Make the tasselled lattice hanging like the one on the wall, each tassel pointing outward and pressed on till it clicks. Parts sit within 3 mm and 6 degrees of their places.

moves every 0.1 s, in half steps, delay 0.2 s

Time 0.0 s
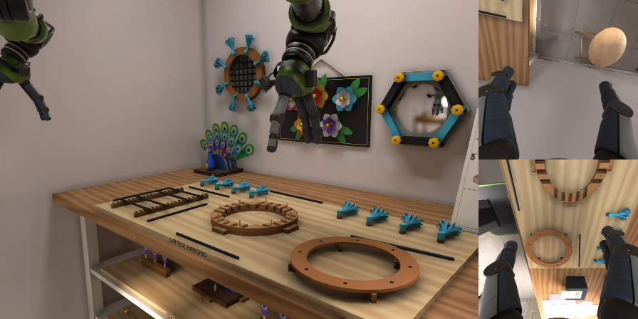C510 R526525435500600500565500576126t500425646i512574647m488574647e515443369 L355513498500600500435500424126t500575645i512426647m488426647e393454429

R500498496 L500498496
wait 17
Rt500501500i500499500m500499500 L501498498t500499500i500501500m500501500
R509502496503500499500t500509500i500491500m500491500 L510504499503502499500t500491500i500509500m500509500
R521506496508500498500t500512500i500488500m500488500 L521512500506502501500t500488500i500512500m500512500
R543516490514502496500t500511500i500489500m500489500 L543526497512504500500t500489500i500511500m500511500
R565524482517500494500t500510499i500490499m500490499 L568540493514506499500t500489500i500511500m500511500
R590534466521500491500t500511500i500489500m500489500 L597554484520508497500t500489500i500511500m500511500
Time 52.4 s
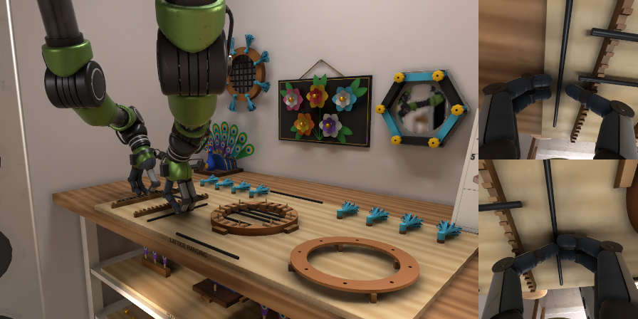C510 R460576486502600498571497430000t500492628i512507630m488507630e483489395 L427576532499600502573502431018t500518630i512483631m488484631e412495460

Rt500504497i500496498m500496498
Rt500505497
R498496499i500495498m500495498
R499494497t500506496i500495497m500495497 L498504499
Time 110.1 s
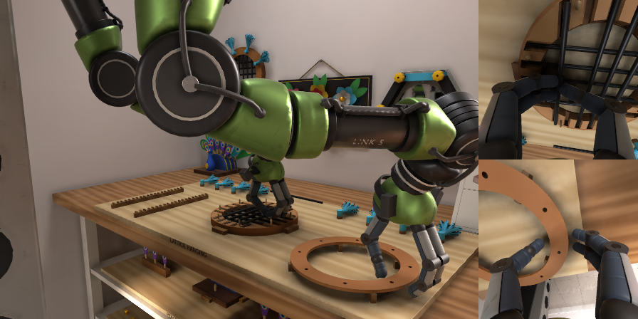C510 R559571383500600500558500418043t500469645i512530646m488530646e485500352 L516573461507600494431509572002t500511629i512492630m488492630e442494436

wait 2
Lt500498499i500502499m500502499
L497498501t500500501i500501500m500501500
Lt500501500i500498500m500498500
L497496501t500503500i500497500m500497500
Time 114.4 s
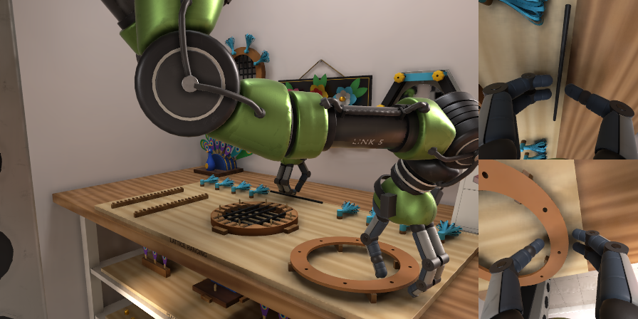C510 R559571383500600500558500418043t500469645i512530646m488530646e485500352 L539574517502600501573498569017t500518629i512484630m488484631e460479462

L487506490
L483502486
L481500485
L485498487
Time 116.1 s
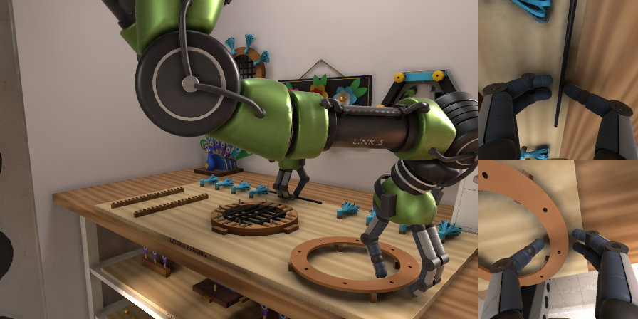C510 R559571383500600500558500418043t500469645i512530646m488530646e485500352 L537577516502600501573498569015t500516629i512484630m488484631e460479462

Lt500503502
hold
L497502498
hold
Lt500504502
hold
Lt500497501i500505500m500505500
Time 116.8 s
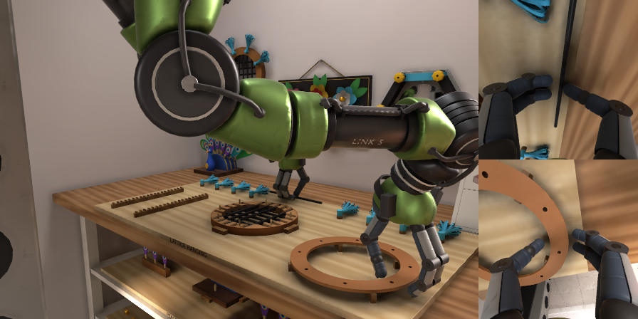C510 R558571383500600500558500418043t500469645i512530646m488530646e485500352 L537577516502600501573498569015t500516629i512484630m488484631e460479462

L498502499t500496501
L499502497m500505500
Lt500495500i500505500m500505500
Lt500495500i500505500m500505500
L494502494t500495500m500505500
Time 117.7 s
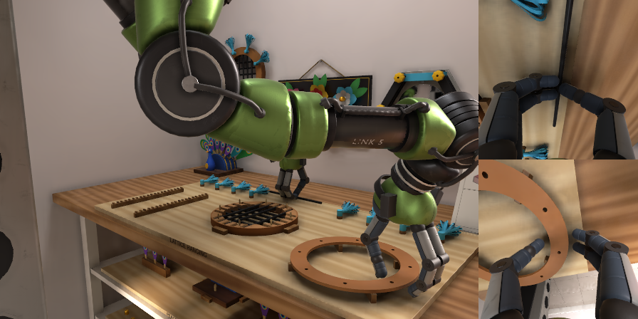C510 R559571383500600500558500418043t500469645i512530646m488530646e485500352 L538577516502600501573497569000t500510629i512493631m488493631e461478462

Lt500496499
L497498498t500497499
hold
L497496498
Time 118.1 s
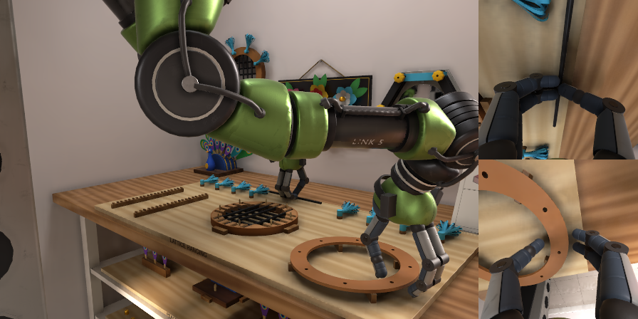C510 R558571383500600500558500418043t500469645i512530646m488530646e485500352 L538577516502600501573498569000t500508628i512493630m488493630e460479462

hold
hold
hold
L497496501
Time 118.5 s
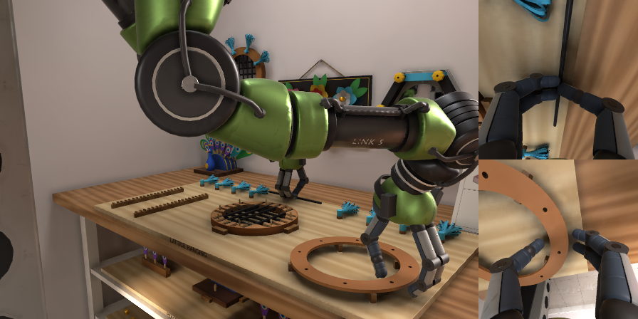C510 R559571383500600500558500418043t500469645i512530646m488530646e485500352 L538576516502600501573498569000t500508628i512493630m488493631e460479462

Lt500497498i500504498m500504498
L498494499
L498492499t500496498m500505498
L498488499t500495497i500505497m500505497
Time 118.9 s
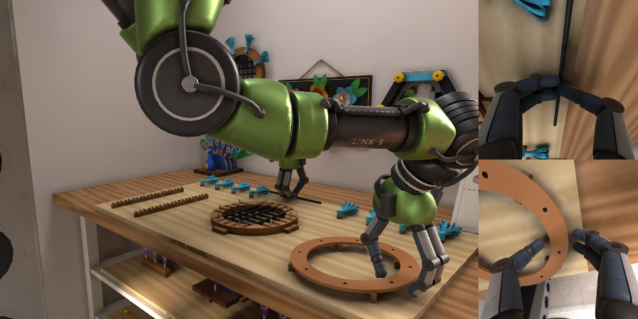C510 R558571383500600500558500418043t500469645i512530646m488530646e485500352 L538576516502600501573498569000t500508629i512494630m488494631e460479462

L497484498t500494497
L498480499i500506497m500506497
L497480498
Lt500493496i500507496m500507496
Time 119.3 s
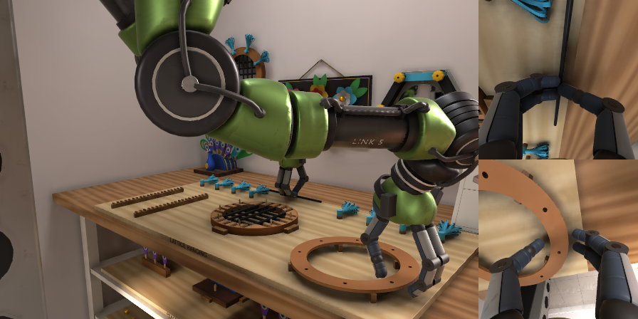C510 R559571383500600500558500418043t500469645i512530646m488530646e485500352 L538575516502600501573498569000t500508629i512494630m488494631e459480461

Lt500492495i500507495
L498496499
Lt500491494i500508495m500508495
hold
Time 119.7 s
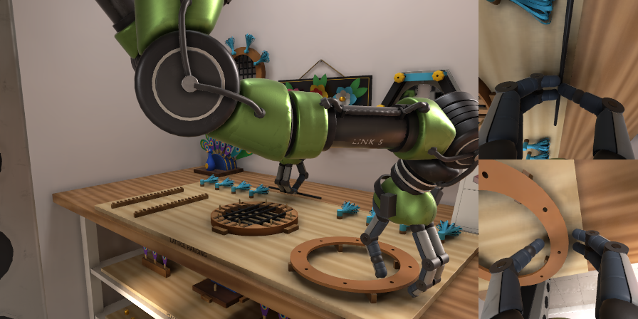C510 R558571383500600500558500418043t500469645i512530646m488530646e485500352 L537573516502600501573498569000t500508629i512494631m488494631e457482460

Lt500490493i500509494
hold
Rt500504500i500496500m500495500 L498494499t500489493m500510494
R500498500 L498488499
Rt500504500i500496500 L498474499t500488492i500510493
Rt500504500i500496500m500496500 L497460498
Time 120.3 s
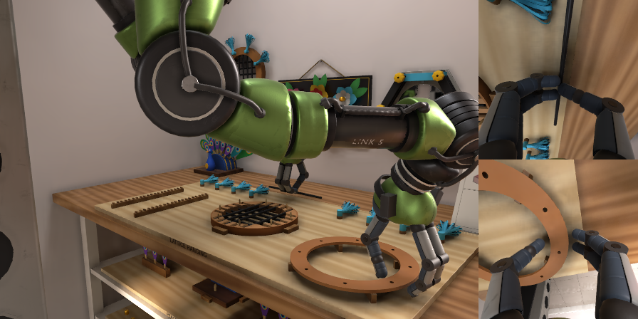C510 R559571383500600500558500418040t500471645i512528646m488528646e485500352 L538572516502600501573498569000t500508629i512494631m488494631e457482460

Rt500504500i500496500m500496500 L493454492500494500500t500487491i500511492m500511493
Rt500504500i500496500m500496500 L488460481500484500500
Rt500504500i500496500m500496500 L480472463499468502500
Rt500504500i500496500m500496500 L470484444499452502500t500486490i500512492m500512492
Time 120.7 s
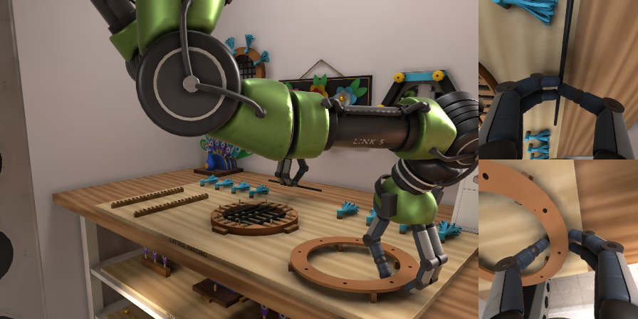C510 R559571383500600500558500418030t500476645i512523646m488523646e485500352 L537567515502600501572498570000t500508629i512494631m488494631e455484458

Rt500504500i500496500m500496500 L462492425499436502500
Rt500504499i500497499m500497499 L454496412499422502500t500485489i500513491m500513492
R498496499t500514494i500490496m500489496 L450498402497412501500
R498494499t500523489i500482493m500482493 L449498400497408501500
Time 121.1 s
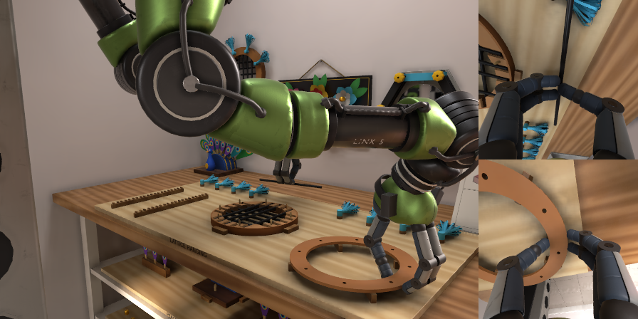C510 R559571383500600500558500418025t500479645i512521647m488520647e485500352 L533564506501600501550499586000t500508629i512494631m488494631e450488452

R498488499t500525488i500480492m500480492 L448498397498406499500
R498484499m500479492 L448498397498406499500
R497478501i500479492 L446498396497406501500
R497476501 L446500396497408501500
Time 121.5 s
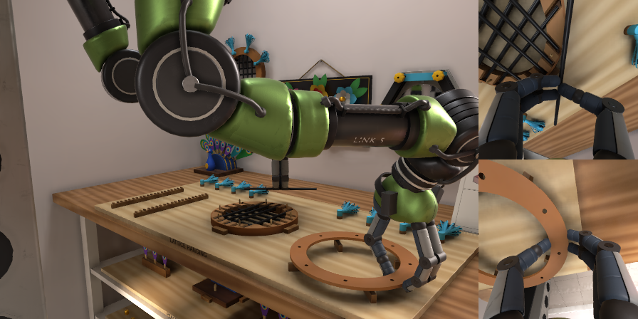C510 R559570383500600500558500418021t500481644i512520646m488520646e485500352 L525564490501600500502500600000t500508629i512494631m488494631e444492443

R499478502 L448500401496412500500
L452500411496420500500
R498492499 L461500427497434501500
L472504445497452501500
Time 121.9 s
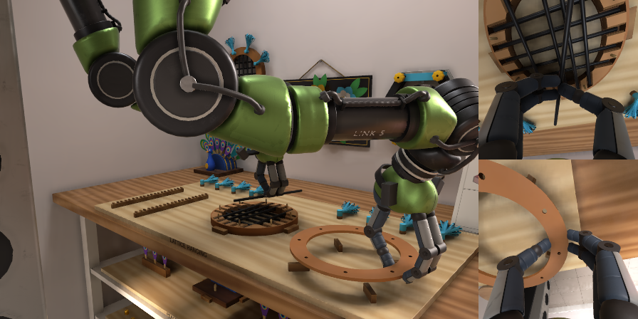C510 R559566383500600500558500418021t500481644i512520646m488520646e485500351 L516564473502600499453502589000t500508629i512494631m488494631e441494438

L480508463497468501500
L489510480
L494510490
L498508496
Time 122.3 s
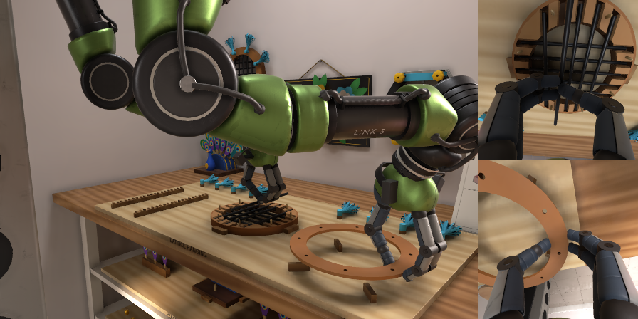C510 R559566383500600500558500418021t500481644i512520646m488520646e485500352 L512565465503600499432502573000t500508629i512494631m488494631e439495436

hold
L498502499
hold
hold
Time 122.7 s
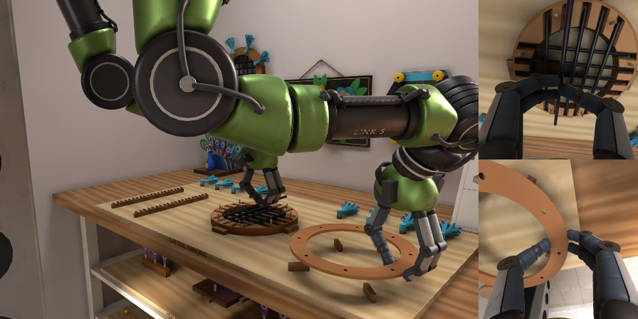C510 R559566383500600500558500418021t500481644i512520646m488520646e485500352 L512566464503600499430503572000t500508629i512494631m488494631e439495436

hold
L498506499
L498514499500498500500
L498522499
L498526499
L498526499
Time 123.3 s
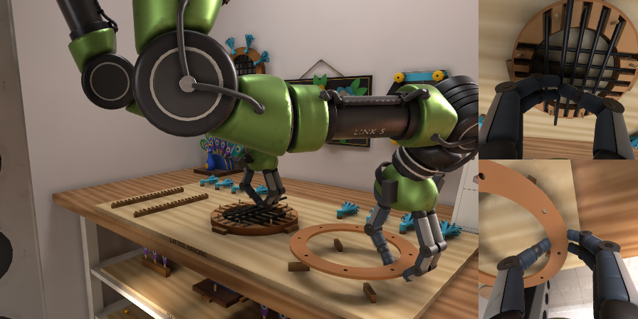C510 R559566383500600500558500418021t500481644i512520646m488520646e485500351 L512567464503600499430503572000t500508629i512494631m488494631e439495436

L498524499501500498500
L498518499
L498514499
hold
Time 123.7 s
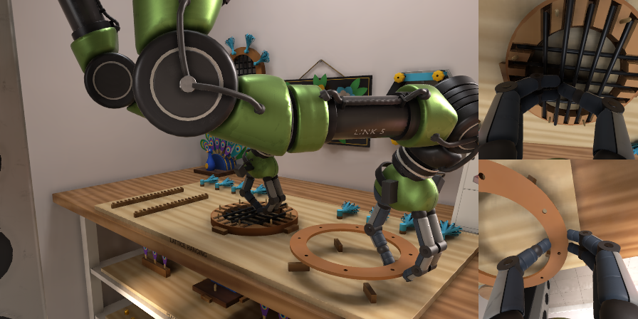C510 R559566383500600500558500418021t500481644i512520646m488520646e485500351 L512571464503600499430503571000t500508629i512494631m488494631e440495436

hold
hold
hold
Rt500522490m500478491 Lt500492495i500507495m500507496
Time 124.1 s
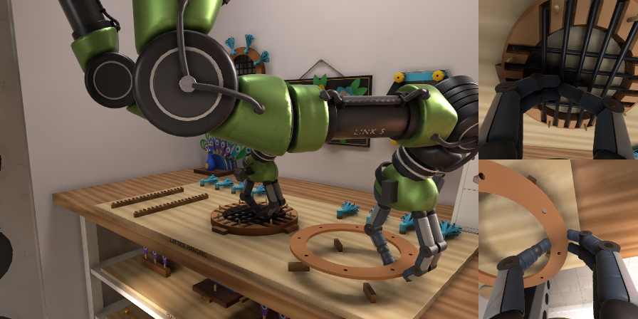C510 R559566383500600500558500418021t500481644i512520646m488520646e485500351 L512573464503600499430503571000t500508629i512494631m488494631e441495436

Lt500499500i500501500m500501500
Lt500502500i500498500m500499500
L498496499t500503500i500497500m500497500
Lt500505500i500495500m500495500
L497494501t500508500i500491500m500490500
L497488501i500492500
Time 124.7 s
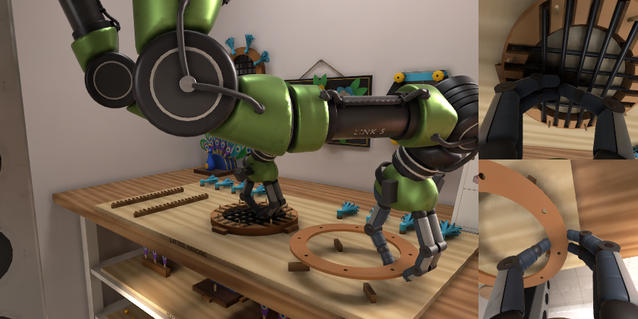C510 R559566383500600500558500418021t500481644i512520646m488520646e485500351 L512573464503600499430503571000t500510629i512493631m488493631e441495436

L497482501
L498470499
L498462499
L498454499
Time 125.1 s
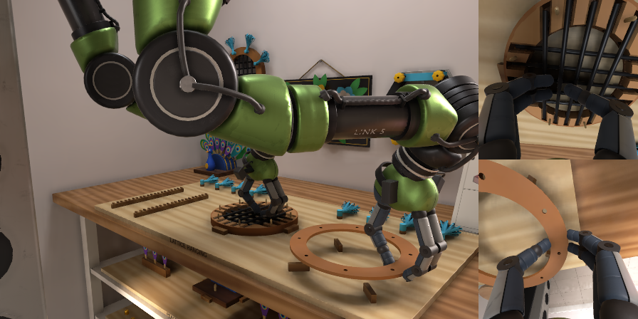C510 R559566383500600500558500418021t500481644i512520646m488520646e485500351 L512572464503600499430503571016t500517629i512485631m488484631e440495436

L497452501
L497458501
L497468501
L498480499
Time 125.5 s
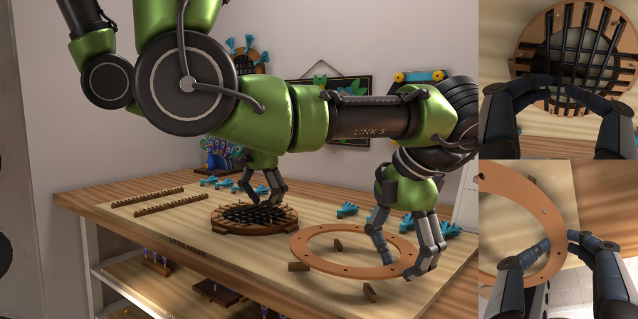C510 R559566383500600500558500418021t500481644i512520646m488520646e485500351 L512565464503600499430503571017t500518629i512484631m488483631e439495436

hold
hold
hold
hold
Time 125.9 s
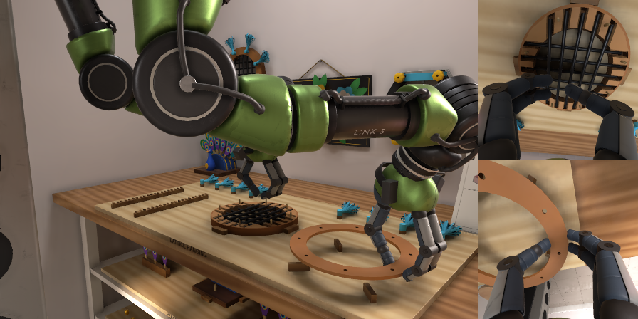C510 R559566383500600500558500418021t500481644i512520646m488520646e485500352 L512561464503600499430503571017t500518629i512484631m488483631e438495436

Lt500502503i500498502m500498502
Lt500515512i500486511m500486511
Lt500536518i500465517m500465517
Lt500548514i500455514m500456514
Lt500541504i500461505m500461505
hold
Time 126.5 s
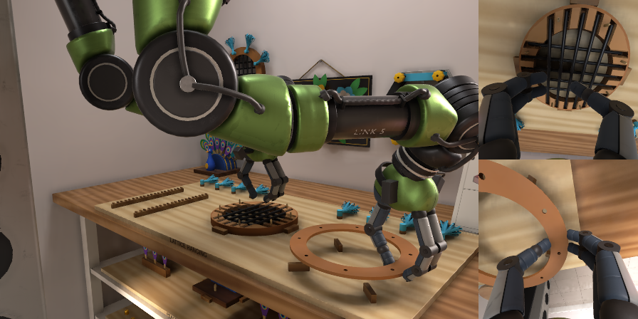C510 R559566383500600500558500418021t500481644i512520646m488520646e485500352 L512561464503600499430503571047t500533641i512469642m488469643e438495436

Lt500510498i500487498m500486498
Lt500504499m500493498
hold
L497496505t500491500i500509500m500508500
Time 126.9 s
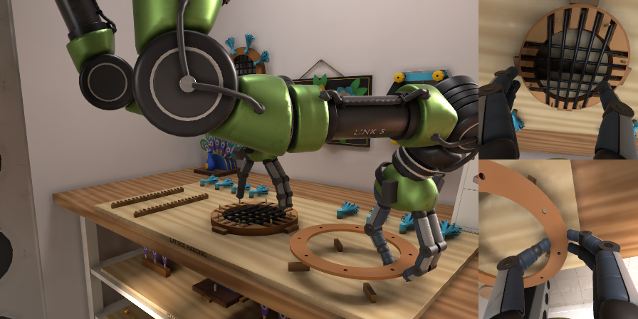C510 R559566383500600500558500418021t500481644i512520646m488520646e485500351 L512561464503600499430503571126t500573646i512430647m488430648e438495436

L497492514t500488500i500512500m500511500
L496488535498500499500t500489500i500511500m500511500
L494490559498502499500t500490499i500510499m500510499
L493494590497502498500t500489499i500510499m500510499
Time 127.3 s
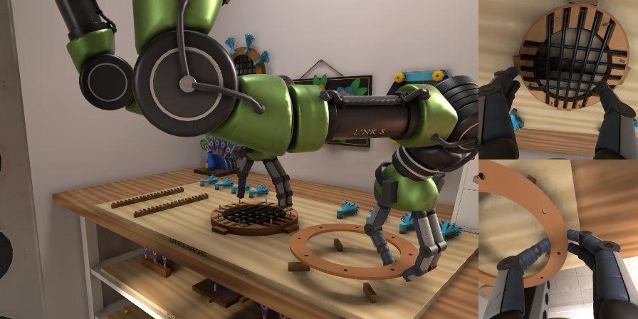C510 R559566383500600500558500418021t500481644i512520646m488520646e485500351 L512561465503600499430503571116t500567646i512435647m488434647e438495436

L490498619497504498500t500489500i500510500m500511500
L489498641497504498500t500488500i500512500m500512500
L487498653497504498500t500488500i500512500m500512500
L486498658497504498500t500488500i500512500m500512500
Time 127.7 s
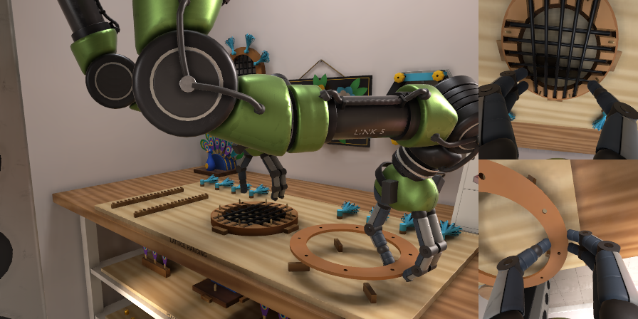C510 R559566383500600500558500418021t500481644i512520646m488520646e485500352 L511560477504600497430505572090t500554645i512447647m488447647e439495440

L486498655498504496500t500488500i500512500m500512500
L486500642499504497500t500488500i500512500m500512500
Rt500522491i500479491m500478490 L488500622499504497500t500488500i500512500m500512500
L490508595t500488500i500512500m500512500
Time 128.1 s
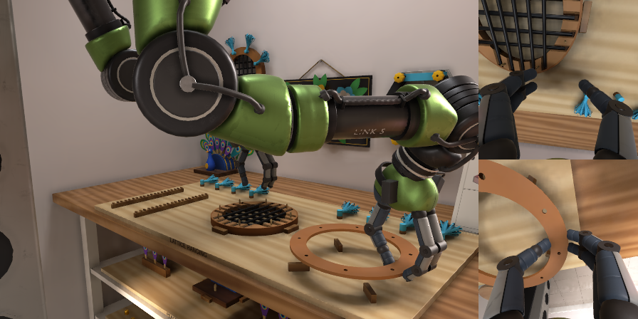C510 R559566383500600500558500418021t500481644i512520646m488520646e485500352 L510560502505600494432508573061t500540646i512461647m488461647e444491450

L493516565t500488500i500512500m500512500
L494522538t500497499i500502499m500502499
L497520517t500494498i500505499m500505499
L499516506500500500500t500499500i500501500m500501500
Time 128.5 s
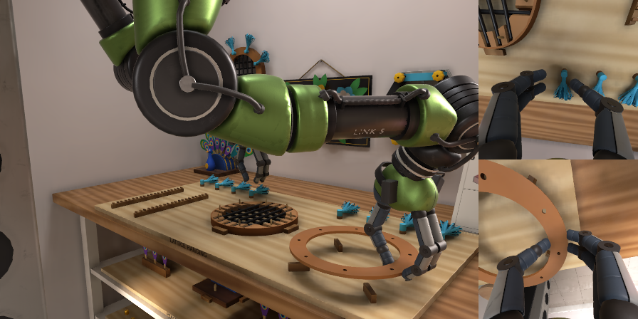C510 R559566383500600500558500418021t500481644i512519645m488519646e485500351 L508561519506600493434509574032t500525646i512475647m488475647e449487459

L499508502t500496500i500504500m500504500
Lt500494499i500505499m500505499
Lt500501500i500501500m500501500
Lt500497500i500503500m500503500
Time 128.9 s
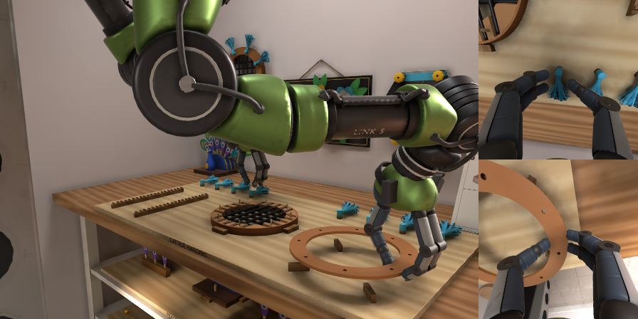C510 R559566383500600500558500418021t500480644i512519645m488519645e485500351 L508564521506600493434509574025t500521645i512479646m488478646e450485461

Lt500502501i500500501m500500501
Lt500498500i500501500m500501500
Lt500502500i500499500m500499500
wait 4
R493492508 L499510497501502498500
R487486518 L502522497
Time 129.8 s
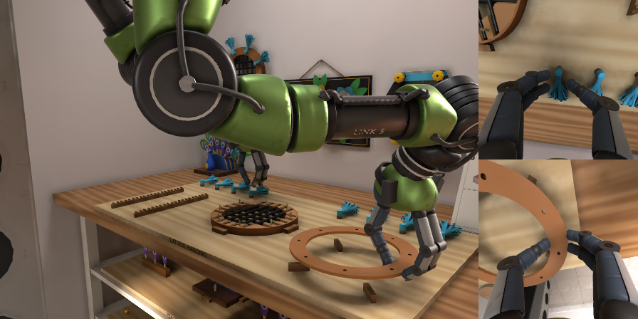C510 R559566383500600500558500418021t500480644i512519645m488519645e485500351 L508564521506600493434509574022t500520645i512481646m488481646e450485461

R477482537 L502532497
R465484558502502501500 L503530499
R451488583 L500526500
R439494599 L500518500
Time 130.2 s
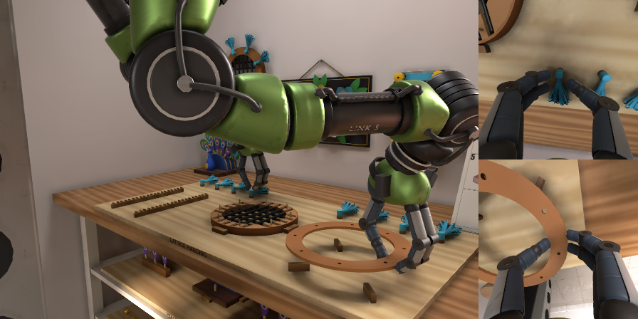C510 R557564387500600500558500418021t500480644i512519645m488519645e484500351 L509568521506600493434509575022t500520645i512481646m488481646e451485461

R431496613
R427496620503502502500
R424498622
R424498622
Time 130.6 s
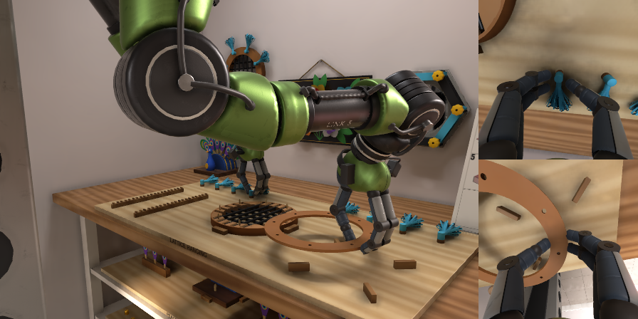C510 R548563403500600500557500418021t500480644i512519645m488519645e481499349 L509571521506600493434509575022t500520645i512481646m488481646e453483462

R424500622503502502500
R425500623
R425500623505502503500
R426498622
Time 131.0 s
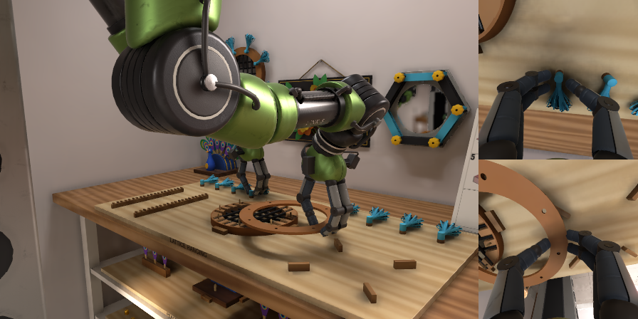C510 R536563422499600501556501417021t500480644i512519645m488519645e483499348 L509571521506600493434509575022t500520645i512481646m488481646e453483462

R432498611
R441498595
R457498572
R470500549
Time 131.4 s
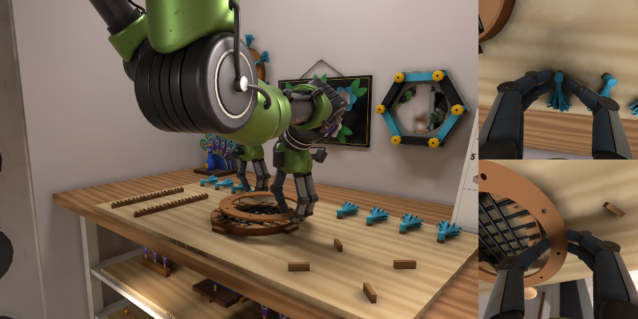C510 R524563441498600502555503417021t500480644i512519645m488519645e488500352 L509571521506600493434509575022t500520645i512481646m488481646e453483462

R481504529
R490506513
R495506504
R498504499502500501500
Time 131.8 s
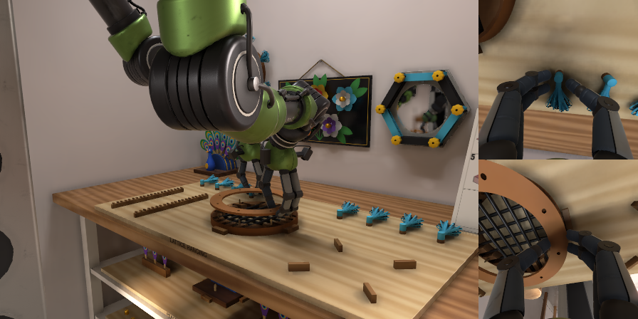C510 R520563450498600502555503417021t500480644i512519645m488519645e491500357 L509571521506600493434509575022t500520645i512481646m488481646e453483462

hold
hold
hold
R501502498503498499500 Lt500497500i500503500m500503500
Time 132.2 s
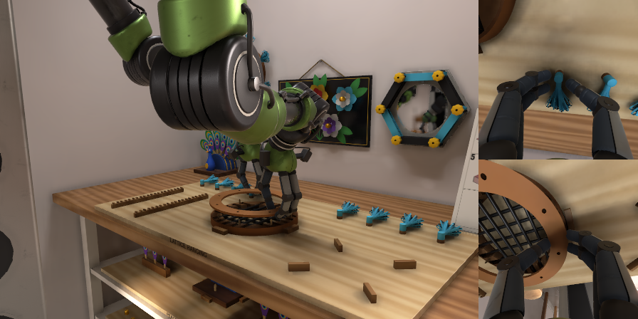C510 R519564450497600503555504417021t500480644i512519645m488519645e491500357 L509571521506600493434509575022t500520645i512481646m488481646e452483462

R503506499 L500498500i500504500m500504500
R503508499 Lt500497500i500504500m500504500
R503510499500498500500 Lt500497500i500504500m500504500
R501512498 Lt500497500i500504500m500504500
R499514497 Lt500497500i500504500m500504500
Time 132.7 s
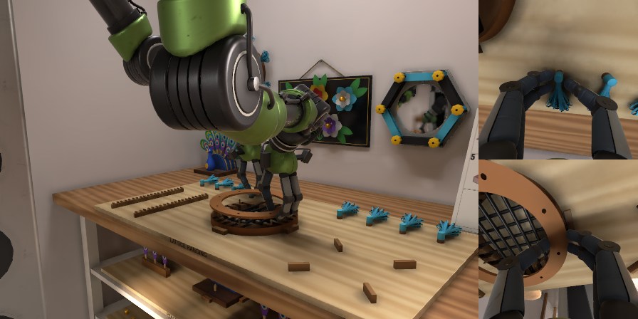C510 R520565450497600504556505417021t500480644i512519645m488519645e491500357 L509571521506600493434509575017t500518645i512484646m488484646e453483463

R498514499 Lt500497500i500504500m500504500
R498510499499500497500 Lt500497501i500502500m500504500
R498508499498500496500 L498496499t500499501i500499500m500505500
R498508499496500495500 L498494499t500499499i500502499m500501499
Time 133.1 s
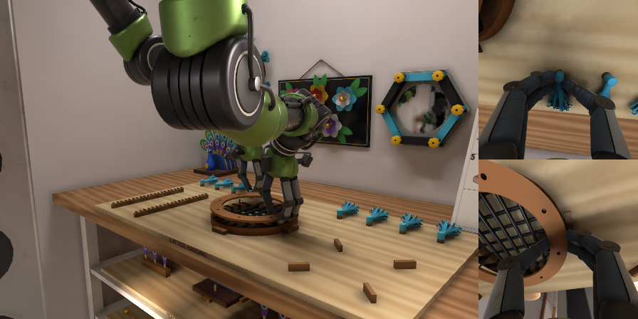C510 R520567450497600504557504418021t500480644i512519645m488519645e491500358 L509571521506600493434509575009t500514645i512488647m488488646e453483463

R498508499496500495500 L498490499t500496497i500505498m500503498
R498508499496500495500 L498484499t500492496i500508497m500504498
R498506499 L498478499t500491496i500508497m500506498
L499474497t500492497
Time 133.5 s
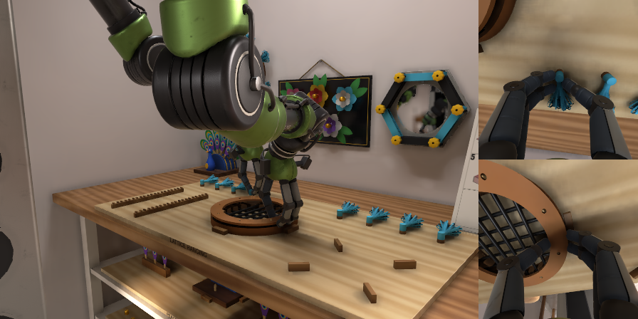C510 R520569450499600502557502418021t500480644i512519645m488519645e492499358 L509570521506600493434509575008t500514645i512488646m488490646e453483462

L499474497
L499478497
L498486499
L498492499
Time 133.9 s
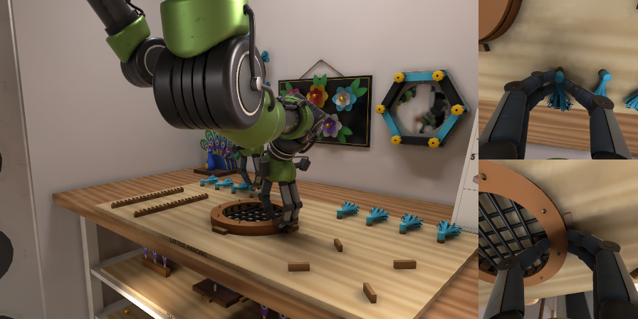C510 R520570450501600501557500418021t500480644i512519645m488519645e492499358 L509567521506600493434509575006t500513644i512489646m488490646e451484461

hold
hold
Rt500518493i500485495m500484494 L498490499
R498500499t500506498i500495498m500494498 L499480497
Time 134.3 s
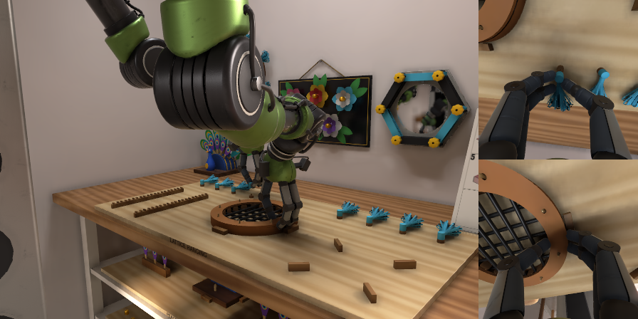C510 R520570450501600501557500418021t500480644i512519645m488519645e492499359 L509565521506600493434509575006t500513644i512489646m488490646e451485461

Rt500499500i500501500m500501500 L500468491500498500500
Rt500498500i500502500m500502500 L504460481500494500500
Rt500497500i500503500m500503500 L510462458500486500500
R499498497t500496500i500504500m500504500 L521472431500476500500
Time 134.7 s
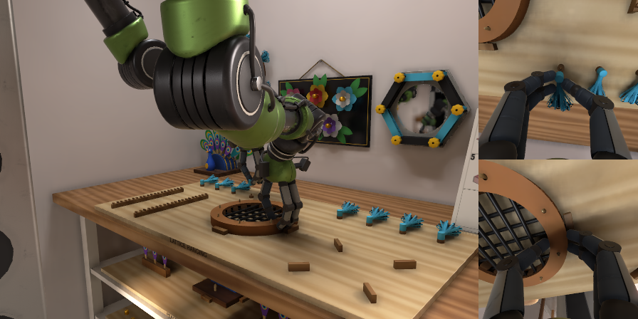C510 R520570450501600501557500418025t500479645i512521646m488520646e492499359 L509562521506600493434509575006t500513644i512489646m488490646e450485461

R499492497t500494500i500505500m500505500 L529486399500464500500
R499482497i500505501m500505501 L535494382500456500500
R501466498t500497501 L534498384500458500500
R501452498500498500500 L527504400499464502500
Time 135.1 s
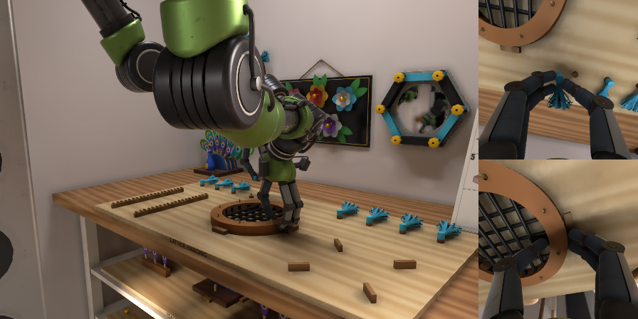C510 R520569450501600501557500418034t500473645i512525646m488525646e492499358 L513558510507600495424509564005t500512644i512489646m488491646e450487456

R505448498498490499500 L517514429499474502500
R513454498498478499500 L510524458497484501500
R524468498498460499500 L506526478498492499500
R536482497498444499500 L503522490
